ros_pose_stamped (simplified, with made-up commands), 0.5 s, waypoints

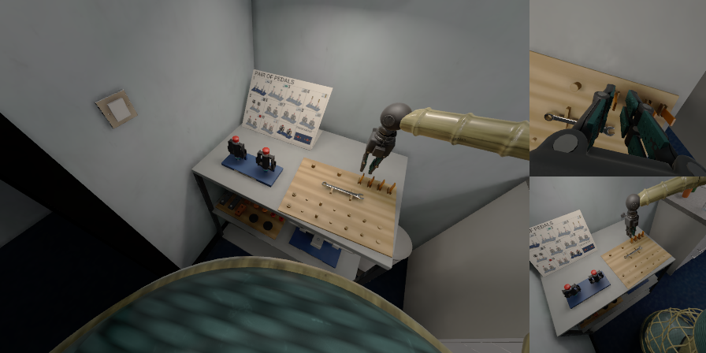R 768 -255 92, -1 -1 -100, -19 -98 1, 21. Camera 125 18 684, 62 16 -76, 25 -97 0
pose: {position: {x: 0.7680, y: -0.2555, z: 0.0922}, orientation: {x: 0.995, y: -0.097, z: -0.003, w: 0.004}}
gripper: {position: 0.0209}

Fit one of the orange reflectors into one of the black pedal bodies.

pose: {position: {x: 0.7681, y: -0.2552, z: 0.0682}, orientation: {x: 0.995, y: -0.101, z: -0.003, w: 0.004}}
